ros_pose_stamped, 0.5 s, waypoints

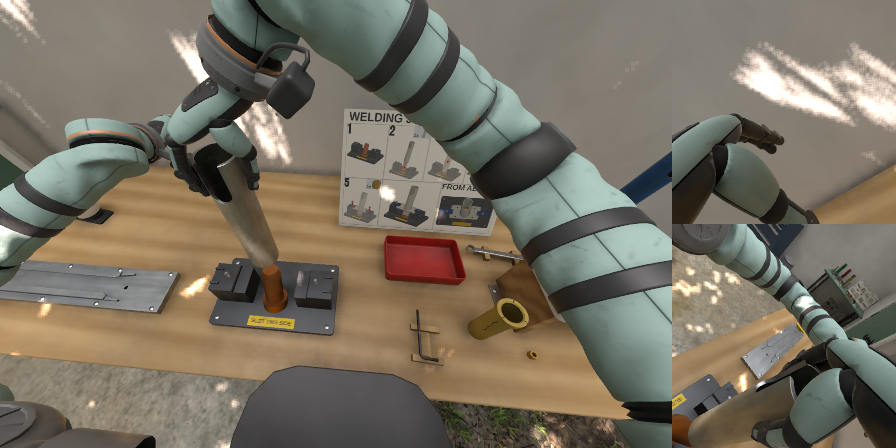R 337 160 1166, 0 -1 -100, -17 99 -1, 41, tips 12 13 104, 18 66 105, 3 66 105. L 560 382 1051, 46 12 -88, -85 -23 -47, 81, tips 13 10 103, 18 -89 104, 3 -89 105. Base. Head 5 45. Camera 144 16 1353, 61 5 -79, 8 -100 0
right_pose: {position: {x: 0.3369, y: 0.1599, z: 1.1657}, orientation: {x: 0.083, y: -0.997, z: 0.004, w: 0.001}}
right_gripper: {position: 0.0406}
right_thumb: {thumb_x: 0.0125, thumb_y: 0.0129, thumb_z: 0.1044}
right_index: {index_x: 0.0175, index_y: 0.0660, index_z: 0.1053}
right_middle: {middle_x: 0.0030, middle_y: 0.0663, middle_z: 0.1053}
left_pose: {position: {x: 0.5603, y: 0.3817, z: 1.0508}, orientation: {x: -0.769, y: 0.591, z: -0.150, w: 0.190}}
left_gripper: {position: 0.0806}
left_thumb: {thumb_x: 0.0128, thumb_y: 0.0103, thumb_z: 0.1033}
left_index: {index_x: 0.0178, index_y: -0.0890, index_z: 0.1043}
left_middle: {middle_x: 0.0035, middle_y: -0.0895, middle_z: 0.1053}
base: {forward: 0.0000, left: 0.0000, turn_left: 0.000}
head: {pan: 0.080, tilt: 0.780}

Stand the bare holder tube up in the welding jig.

right_pose: {position: {x: 0.3352, y: 0.1533, z: 1.1680}, orientation: {x: 0.083, y: -0.997, z: 0.001, w: 0.000}}
right_gripper: {position: 0.0257}
right_thumb: {thumb_x: 0.0141, thumb_y: 0.0368, thumb_z: 0.0994}
right_index: {index_x: 0.0169, index_y: 0.0498, index_z: 0.1023}
right_middle: {middle_x: 0.0035, middle_y: 0.0573, middle_z: 0.1033}
left_pose: {position: {x: 0.5588, y: 0.3756, z: 1.0539}, orientation: {x: -0.768, y: 0.592, z: -0.149, w: 0.192}}
left_thumb: {thumb_x: 0.0127, thumb_y: 0.0102, thumb_z: 0.1033}
left_middle: {middle_x: 0.0034, middle_y: -0.0894, middle_z: 0.1053}
base: {forward: 0.0042, left: 0.0166, turn_left: -0.007}
head: {pan: 0.078, tilt: 0.783}
